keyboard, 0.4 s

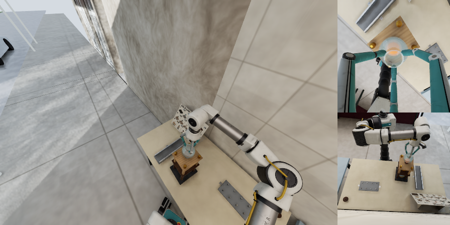R 135 698 359, 0 100 0, 82 0 -58, 42, tips 0 -28 198, 24 14 199, -23 14 198. Base. Camera 1149, 0 71 70, 100 0 0

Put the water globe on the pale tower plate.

> f7 w1 x15
